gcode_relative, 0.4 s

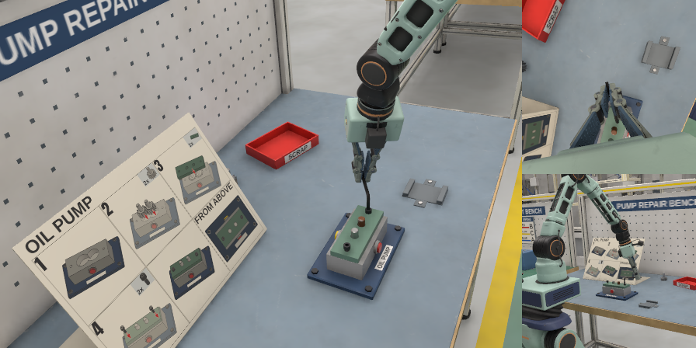R 478 -160 113, 19 -21 -96, -87 -50 -6, 5. Base. Camera 194 620 702, 47 -68 -57, -86 -50 -11

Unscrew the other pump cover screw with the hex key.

G91 G1 X3.1 Y1.9 Z1.3 A-0.5 B-0.2 C2.5 S0.0
